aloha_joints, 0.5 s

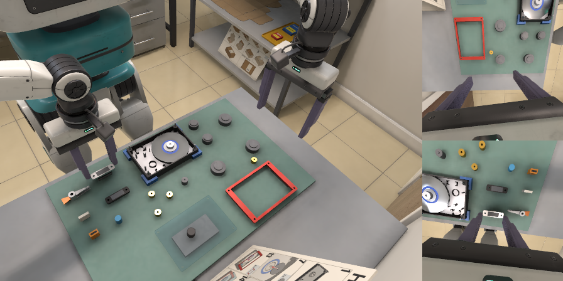R joints 104 35 -116 124 -90 69 -90, 343 -124 40, 0 0 -100, -5 -100 0, 55. L joints 99 39 -97 78 97 -90 -48, 548 254 137, 0 0 -100, -100 -7 0, 112. Torso joints 348. Base. Camera 767 -222 634, -42 46 -78, 66 75 9
[1.733, 0.689, -1.692, 1.360, 1.696, -1.578, -0.837, 0.87, 1.814, 0.603, -2.025, 2.171, -1.578, 1.201, -1.572, 0.43, 0.348, 0.000, 0.000, 0.000]

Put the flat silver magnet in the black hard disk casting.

[1.733, 0.689, -1.692, 1.360, 1.696, -1.578, -0.836, 0.87, 1.867, 0.622, -1.975, 2.184, -1.498, 1.250, -1.593, 0.34, 0.348, 0.000, 0.000, 0.000]
